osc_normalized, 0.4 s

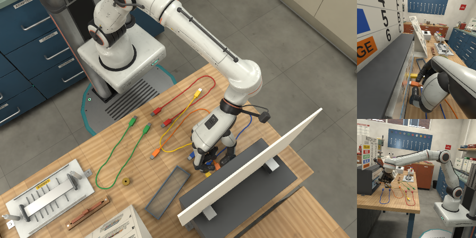R 740 -115 69, 46 -21 -86, -38 -93 2, 5, tips 25 47 155, 25 85 156, 9 62 104, -14 57 90, -30 55 84. Base. Camera 838 -335 955, -31 26 -91, 71 70 -4

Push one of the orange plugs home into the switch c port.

[-0.018, 0.003, 0.000, -0.040, 0.008, 0.013, 0.89, 0.000, 0.000, 0.000, -0.001, 0.009, 0.001, 0.000, 0.000, 0.000, 0.000, 0.001, 0.015, 0.000, 0.000, 0.000, 0.000, 0.000, 0.000]
